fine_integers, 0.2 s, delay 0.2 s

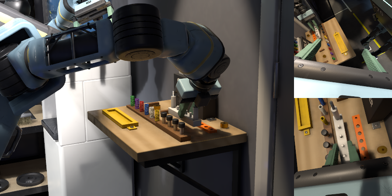R 536 -208 55, -3 59 -81, 100 4 -1, 25. L 382 147 259, -16 -77 -61, -80 47 -38, 110. Camera -46 -1386 443, 35 90 -25, 93 -37 -2
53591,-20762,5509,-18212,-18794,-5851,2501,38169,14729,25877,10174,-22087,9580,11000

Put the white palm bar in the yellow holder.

49515,-15659,8659,-18192,-18795,-5844,28,38143,14745,25880,10174,-22090,9583,11000
